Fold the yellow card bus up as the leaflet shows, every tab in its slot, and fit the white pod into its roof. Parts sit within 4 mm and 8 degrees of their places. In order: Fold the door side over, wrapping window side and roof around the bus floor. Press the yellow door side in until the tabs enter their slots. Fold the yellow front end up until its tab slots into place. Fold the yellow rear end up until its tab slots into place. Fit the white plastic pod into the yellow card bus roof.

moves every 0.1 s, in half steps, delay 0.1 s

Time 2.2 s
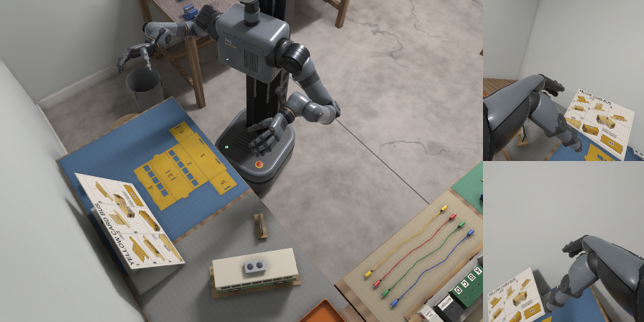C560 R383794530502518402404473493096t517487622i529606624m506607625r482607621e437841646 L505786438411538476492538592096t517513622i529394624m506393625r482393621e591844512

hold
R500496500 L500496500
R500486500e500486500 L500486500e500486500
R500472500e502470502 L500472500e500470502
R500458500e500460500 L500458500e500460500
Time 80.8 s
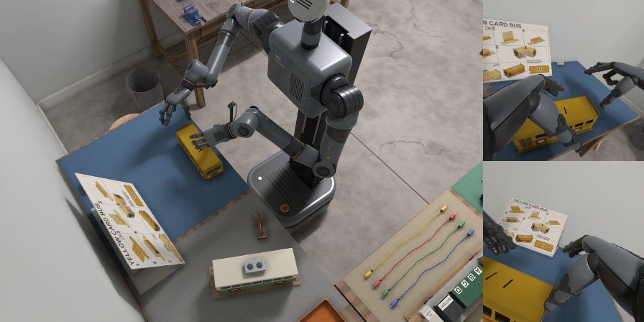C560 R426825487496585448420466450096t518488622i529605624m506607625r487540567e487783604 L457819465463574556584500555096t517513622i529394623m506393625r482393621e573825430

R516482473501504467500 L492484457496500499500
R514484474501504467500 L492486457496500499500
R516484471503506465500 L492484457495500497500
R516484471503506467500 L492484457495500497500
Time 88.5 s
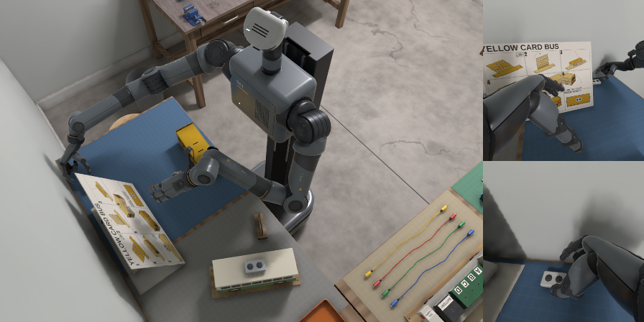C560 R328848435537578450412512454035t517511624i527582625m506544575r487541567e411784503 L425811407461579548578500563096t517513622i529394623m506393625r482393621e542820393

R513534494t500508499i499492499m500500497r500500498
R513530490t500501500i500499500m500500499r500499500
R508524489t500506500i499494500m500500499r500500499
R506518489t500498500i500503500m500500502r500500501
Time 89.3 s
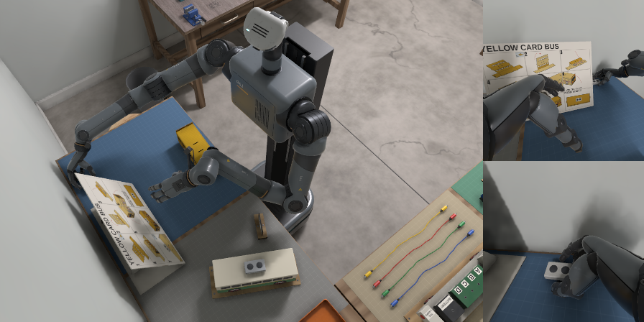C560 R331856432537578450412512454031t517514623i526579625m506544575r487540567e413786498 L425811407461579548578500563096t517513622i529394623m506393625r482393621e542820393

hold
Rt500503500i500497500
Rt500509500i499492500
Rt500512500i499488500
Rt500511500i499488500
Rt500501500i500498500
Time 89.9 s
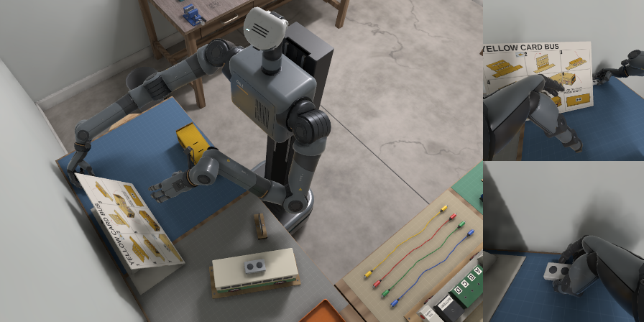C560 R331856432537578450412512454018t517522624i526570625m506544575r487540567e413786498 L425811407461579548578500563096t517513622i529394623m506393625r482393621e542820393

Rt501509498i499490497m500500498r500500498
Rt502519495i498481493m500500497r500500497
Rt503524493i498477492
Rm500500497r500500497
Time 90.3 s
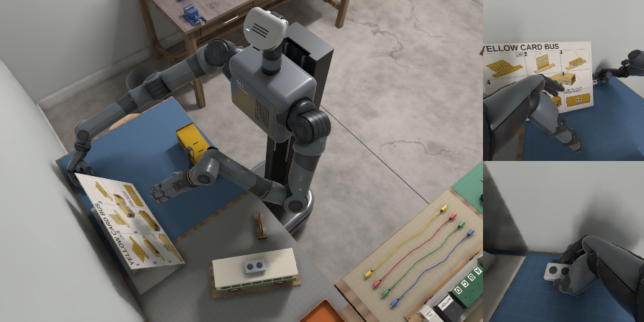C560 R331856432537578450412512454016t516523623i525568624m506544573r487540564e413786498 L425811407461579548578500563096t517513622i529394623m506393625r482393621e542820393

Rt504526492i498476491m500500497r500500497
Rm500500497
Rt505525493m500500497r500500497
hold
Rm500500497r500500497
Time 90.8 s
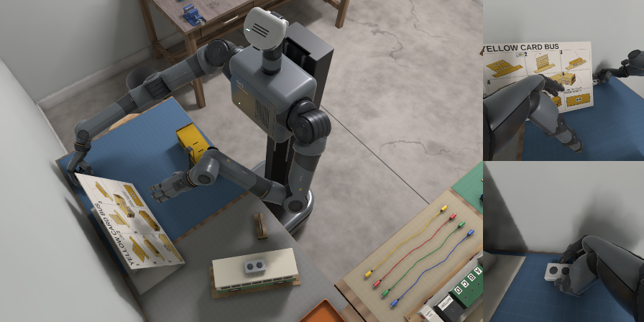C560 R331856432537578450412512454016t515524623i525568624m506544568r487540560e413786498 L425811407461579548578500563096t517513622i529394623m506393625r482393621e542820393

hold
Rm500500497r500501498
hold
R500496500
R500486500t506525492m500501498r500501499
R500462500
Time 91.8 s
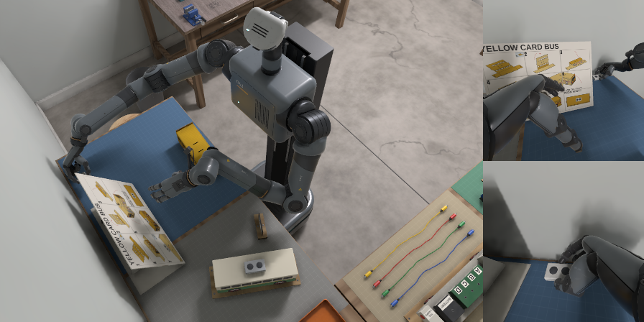C560 R331838432536579450412512455016t515524623i525568624m506545563r487542557e410783513 L425811407461579548578500563096t517513622i529394623m506393625r482393621e542820393

R518406501
R543428504498498498500
R569452504
R592474507500496498500t507525493i498475491r500501500
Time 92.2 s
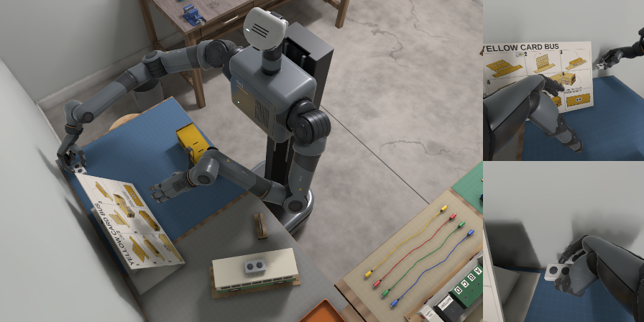C560 R337823432536578450412512454016t515524623i525568624m506545563r487542557e411779527 L425812407461579548578500563096t517513622i529394623m506393625r482393621e542820393

R606484507
R612490506498496498500e526478577
R612492506498496498500e524472567
R610492506500494498500
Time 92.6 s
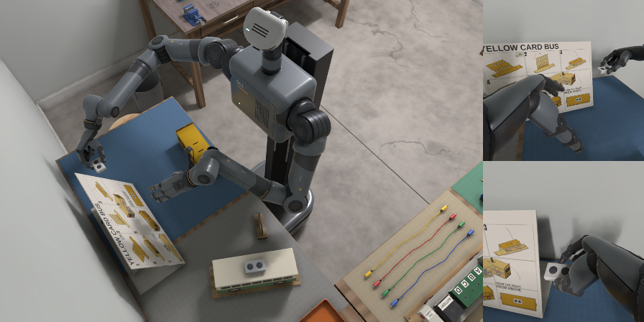C560 R359820433537578450412511453017t517523623i525568624m506545563r486543557e417774544 L425811407461579548578500563096t517513622i529394623m506393625r482393621e542820393

R610492506
R610492506500496498500
R610490504500496498500
R608490504500496498500
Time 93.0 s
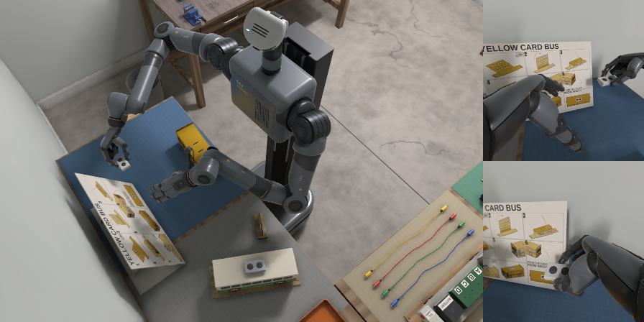C560 R385817434538578451414512451017t517523623i525568624m506545563r486543557e422769554 L425811407461579548578500563096t517513622i529394623m506393625r482393621e542820393

R602492505500496498500
R579494504
R553494504
R527498502
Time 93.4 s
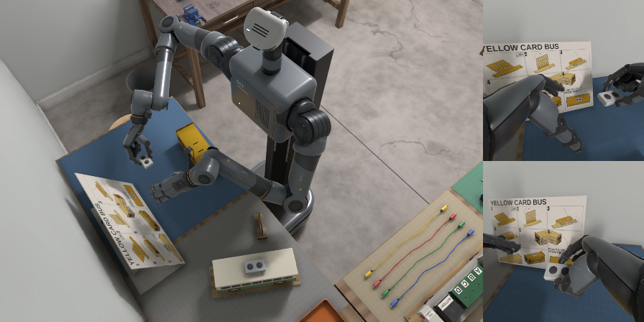C560 R402816435539578452414512450017t517523623i525568624m506545563r486543557e426768559 L425811407461579548578500563096t517513622i529394623m506393625r482393621e542820393

hold
hold
R500500498500498500500
hold
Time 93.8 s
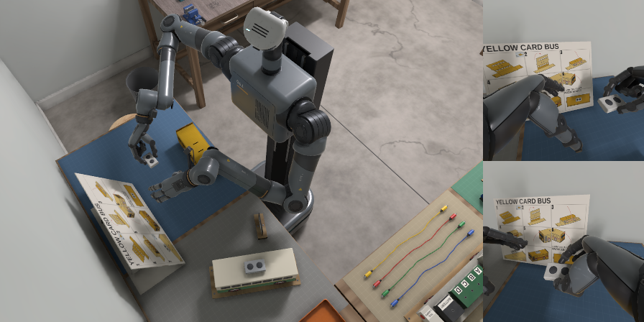C560 R404816435540578452415512450017t517523623i525568624m506545563r486543557e426768559 L425811407461579548578500563096t517513622i529394623m506393625r482393621e542820393

hold
B499500500
B492500497
B479500493
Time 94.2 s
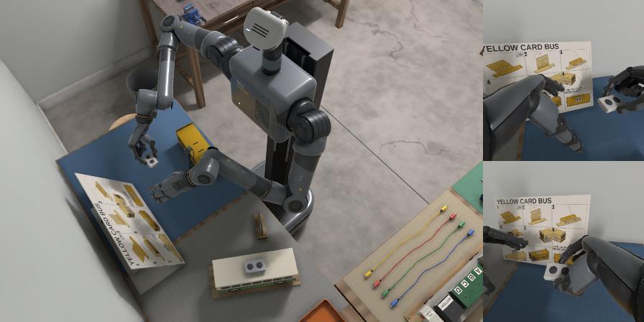C560 R404816435540578452415512449017t517523623i525568624m506545563r486543557e427768560 L425812407462579548578499563096t517513622i529394623m506393625r482393621e543820394

B464500487
B452501482
B444501479
R503496508 B441501479
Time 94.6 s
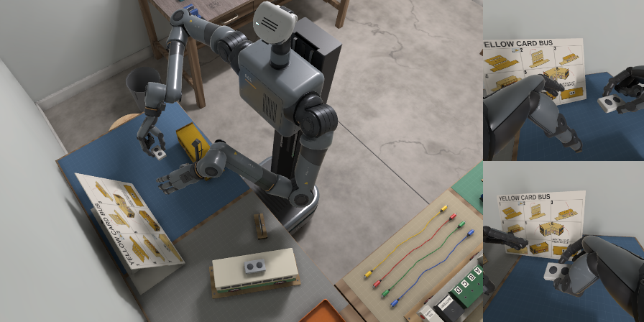C560 R417816454538578450413512453017t517523623i525568624m506545563r486543557e445768577 L437811425464579550581500559096t517513622i529394623m506393625r482393621e553820406

B443501481
R499502496 B449501482
B459501487
B472501492
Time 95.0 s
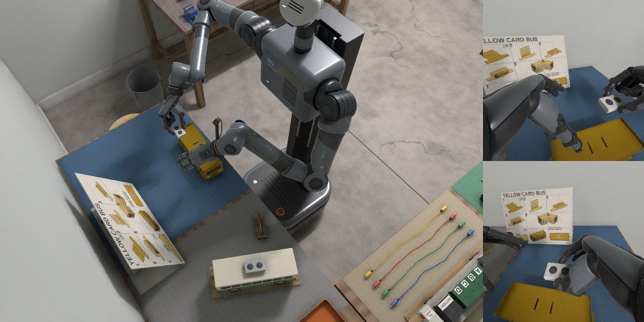C560 R432816473535578448410512457017t517523623i525568624m506545563r486543557e468768595 L450811442466579551583500555096t517513622i529394623m506393625r482393621e566820419

B488500498
hold
hold
hold
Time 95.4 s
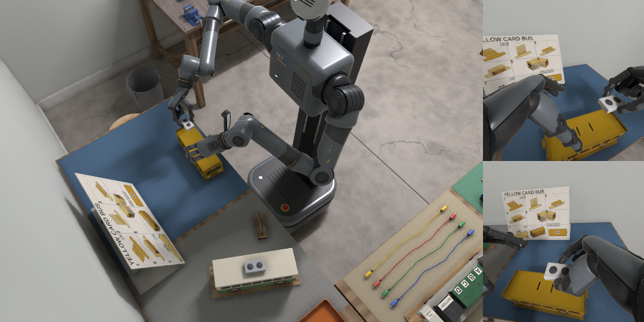C560 R435816477534578448410512458017t517523623i525568624m506545563r486543557e471768598 L453811446466579552584500555096t517513622i529394623m506393625r482393621e568820420

hold
R505496503
hold
hold
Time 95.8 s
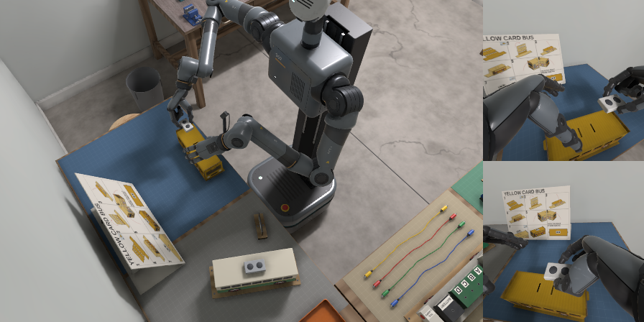C560 R436816476535578448410512458017t517523623i525568624m506545563r486543557e470768597 L454811446466579552584500555096t517513622i529394623m506393625r482393621e568820420

R503504495 L505504503502500500500
R513504492 L518508513504500501500
R523508489 L532512526505500505500
R530514483500500502500 L541518534507500507500
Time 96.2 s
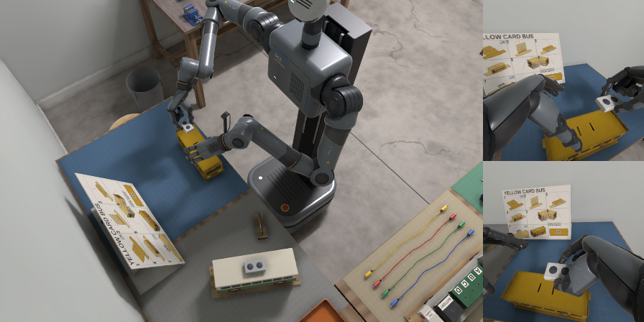C560 R438817475535578448410512458017t517523623i525568624m506545563r486543557e470771597 L457813449465577554584500555096t517513622i529394623m506393625r482393621e573822422

R533522479 L546526538509500507500
R531526475 L548532537509500505500
R525532478498502500500 L539534531508500503500
R515538482 L528534522507500503500
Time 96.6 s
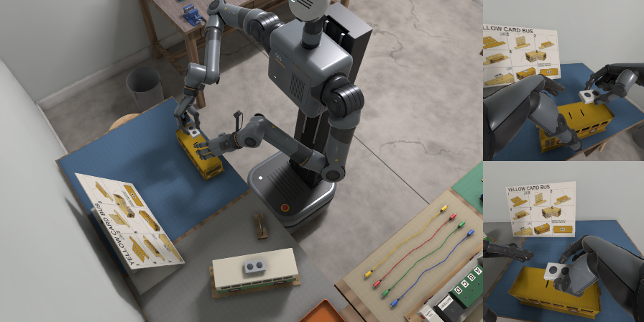C560 R443822470534579448410511458017t517523623i525568624m506545563r486543557e471781594 L465818456462572558584500555096t517513622i529394623m506393625r482393621e586825429

R508540487 L514534512
R502536490 L505530503
R499526494 L500522500
R497516496 L500514500
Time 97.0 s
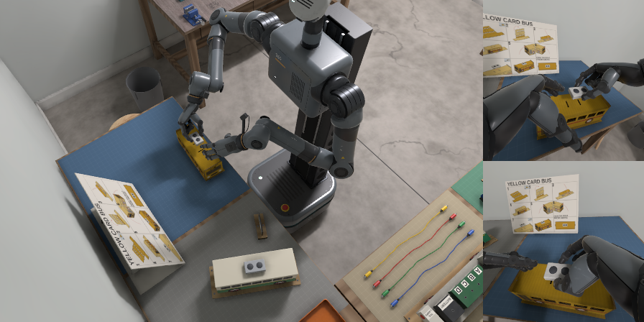C560 R445830468534578448410511459017t517523623i525568624m506545563r486543557e473788591 L468825458461571559584500555096t517513622i529394623m506393625r482393621e591825432

R500508500
R502502500
L500500500
hold
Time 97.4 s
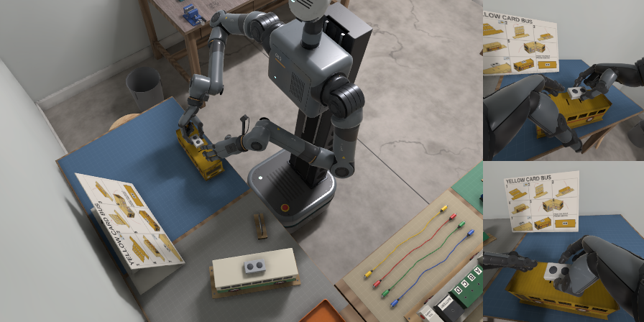C560 R445832467534578448410511459017t517523623i525568624m506545563r486543557e473789591 L468826458461571559584500555096t517513622i529394623m506393625r482393621e592825432

R500500500500500502500 L500502500
R500506500496502511500 L504506497
R502512500490502518500 L505512495
R504518501487504524500 L507518495500502500500
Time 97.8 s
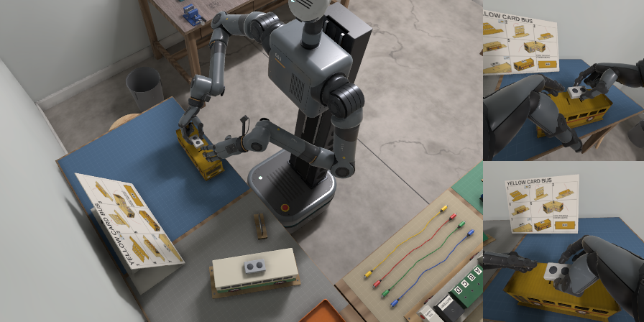C560 R445833467528579445409504459017t517523623i525568624m506545563r486543557e477792591 L468827457461571559584500555096t517513622i529394623m506393625r482393621e593825432

R502520500486506526500e559552505 L509522495
R502520500488504518500e547540501 L508518497
R502516500495502509500 L504514497
R502510500498500502500 L500510500
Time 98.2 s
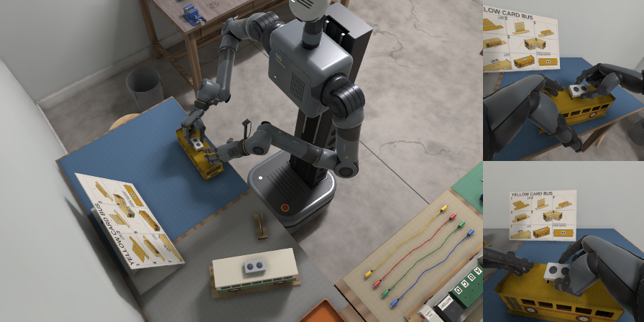C560 R445837467515578439409488461017t517523623i525568624m506545563r486543557e486801592 L470831457461571559584500554096t517513622i529394623m506393625r482393621e595825432

R502508498 L500508500
L500508500
R501504496
R501504494
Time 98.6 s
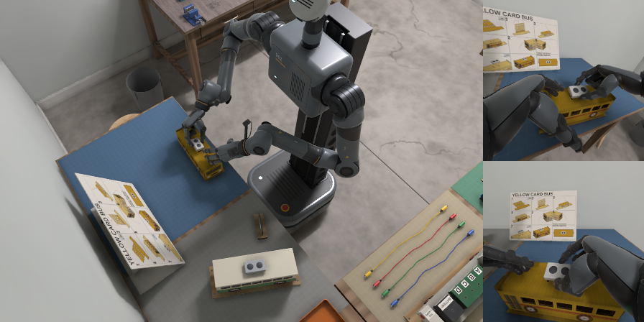C560 R446837467516578439409488461017t517523623i525568624m506545563r486543557e487801591 L470831457461571559584501554096t517513622i529394623m506393625r482393621e596825432

R501504494
R501500496
R504500499
R504502501
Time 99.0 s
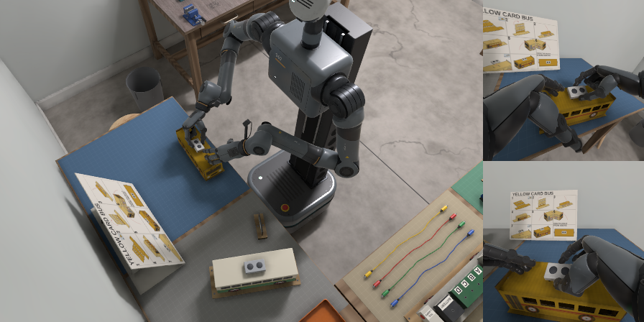C560 R446838466516578439409488461017t517523623i525568624m506545563r486543557e487802591 L470831457461571559584501554096t517513622i529394623m506393625r482393621e596825432

R505502503 Lr500500501
R503502504501500496500
R500502502507500491500
R496502499512500484500
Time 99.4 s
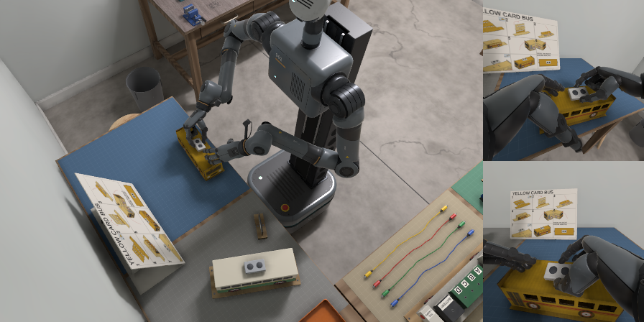C560 R447838467518578441408492461017t517524623i525569625m506545563r486543557e486801591 L470831457461571559584501554096t517513622i529394623m506393625r482393622e596825432

R493504497513500480500
R491504495513500482500
R493502497510500486500 Lr500499499
R493500497505500491500
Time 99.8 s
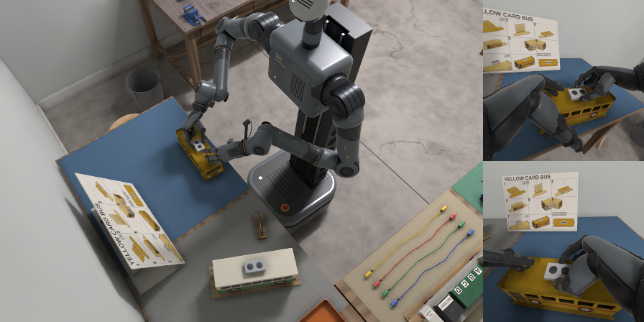C560 R446839467528580447408507461017t517523623i525569625m506545563r486543557e477796589 L470831457461571559584501554096t517513622i529394623m506393625r482394622e596825432

hold
hold
Lr500499500
R498500498
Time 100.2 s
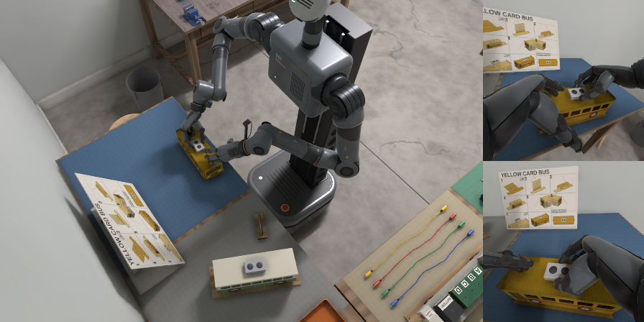C560 R446839467529580448408509461017t517523623i525569625m506545563r486543557e476795589 L470831457461571559584501554096t517513622i529394623m506393625r482393621e596825432

hold
hold
R500502498
R500504498t503520495i498481494
R498506498t501507499i499493499
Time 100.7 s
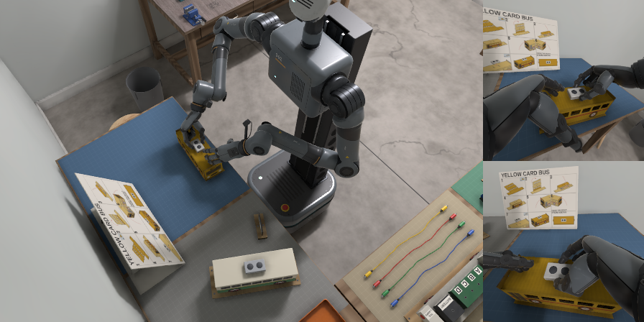C560 R446839466529580448408508461017t516523623i525569625m506545563r486543557e476795589 L470831457461571559584501554096t517513622i529394623m506393625r482393621e596825432

Rt500499500i500501500
R500502498t501499500i500501500
R500502498t501498500i500502500
Rt501498500i500502500
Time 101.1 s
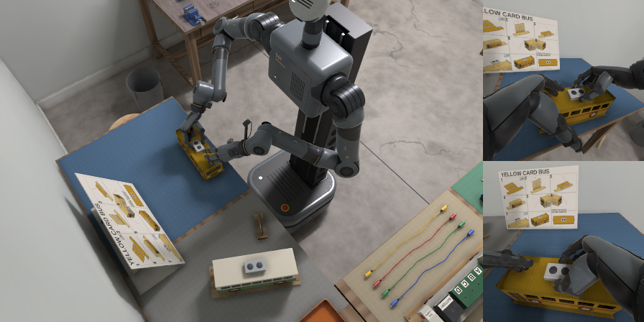C560 R445840466529580448408508461020t516521623i526571625m506545563r486543557e477796589 L470831457461571559584501554096t517513622i529394623m506393625r482393621e596825432

Rt500494500i500505500m500500502r500499501
R498498500t500491500i501509500m500499506r500499505 L498506498
R498494500t500498500i500503500m500498507 L497502496
R495486505t500496500i500505500m500499508r500499505 L499492494r500500499
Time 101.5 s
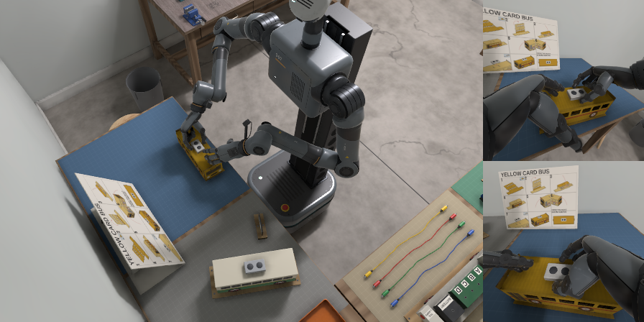C560 R445839466529580448408508461030t517514623i526578625m506544568r487542560e476796589 L470831456461571559584501554096t517513622i529394623m506393625r482393621e595825432

R489472510t500499500i500502500m500500506r500499505 L499478492r500499500
R484450516t500493500i501506500 L500458486
R481432521502498500500t500495500r500499504 L501444482
R477416526m500500501e473418524 L503434477r500501500e479490469
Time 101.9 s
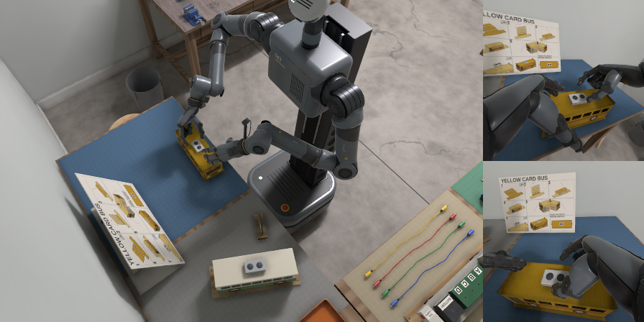C560 R442829469530580448408509461036t517510623i527582625m506544574r487541565e473787592 L470823454462571559584500554096t517513622i529394623m506393625r482392621e593824429

R476410526e477410526 L500432476e477488465
R481426521i500501500e487422520 L501446480
R488452514 L500464488
R493474507 L501480494
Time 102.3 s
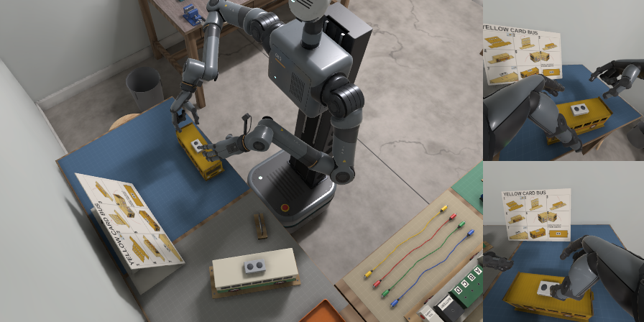C560 R437813474530580448408509461038t516509623i527584625m506544575r487540567e470771596 L470811449462571560584500554096t517513622i529394623m506393625r482393621e588822423

hold
hold
hold
hold
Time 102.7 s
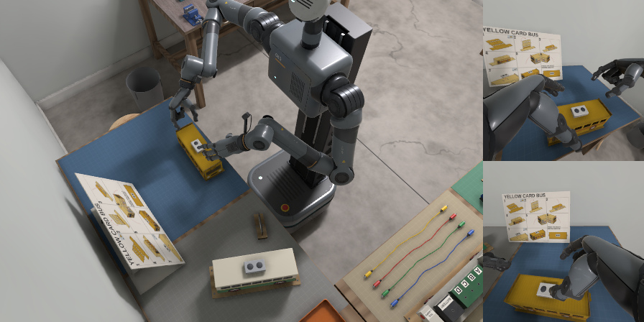C560 R437812474530580448408509461038t516509623i527584625m506544575r487540567e470770597 L470811449462571560584500554096t517513622i529394623m506393625r482393621e588822423

hold
hold
hold
hold
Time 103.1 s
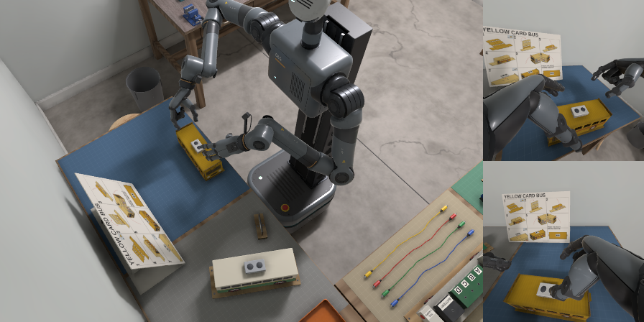C560 R437812474530580448408509461038t516509623i527584625m506544575r487540567e470770597 L470811449462571560584500554096t517513622i529394623m506393625r482393621e588822423

hold
hold
hold
hold
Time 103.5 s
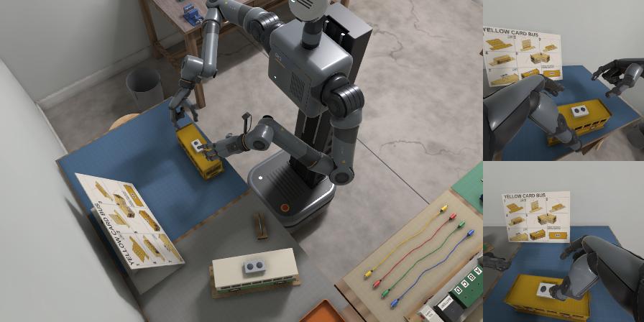C560 R437812474530580448408509461038t516509623i527584625m506544575r487540567e470770597 L470811449462571560584500554096t517513622i529394623m506393625r482393621e588822423

done
